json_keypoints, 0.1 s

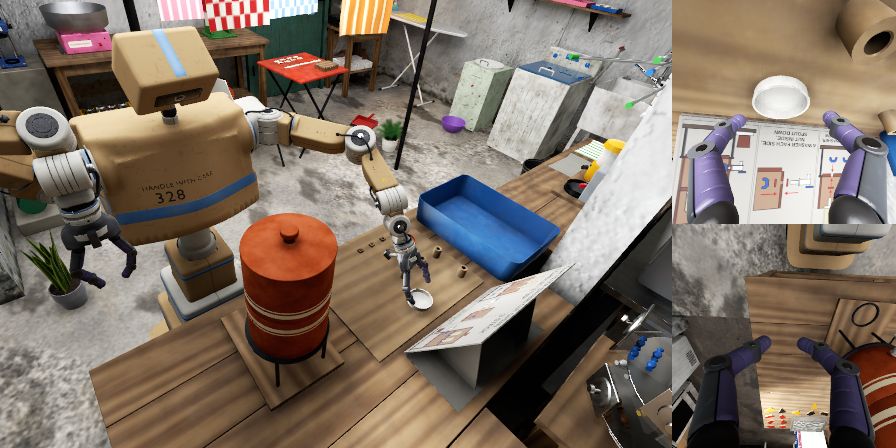R 311 -255 306, 12 0 -99, 0 100 0, 30, tips 0 -23 146, 0 23 146. L 601 465 55, 52 15 -84, -27 96 0, 91, tips 0 54 146, 0 -54 147. Base. Camera 948 -236 907, -56 51 -65, 62 78 9
{"right": {"points": [296.0, -254.0, 424.8, 311.0, -279.5, 305.9, 310.8, -229.6, 305.6], "thumb": [0.0, -23.2, 145.9], "index": [0.0, 23.4, 146.4]}, "left": {"points": [539.0, 447.7, 156.1, 586.5, 519.1, 55.3, 616.2, 411.7, 54.8], "thumb": [0.0, 54.4, 145.9], "index": [0.0, -53.7, 146.7]}, "base": [0.0, 0.0, 0.000]}

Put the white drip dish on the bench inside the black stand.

{"right": {"points": [296.8, -254.5, 424.5, 311.7, -280.1, 305.5, 311.6, -229.8, 305.3], "thumb": [0.0, -22.8, 145.2], "index": [0.0, 23.3, 146.3]}, "left": {"points": [542.7, 446.3, 138.3, 590.5, 518.0, 37.8, 621.0, 410.4, 37.8], "thumb": [0.0, 54.5, 145.9], "index": [0.0, -54.0, 146.7]}}
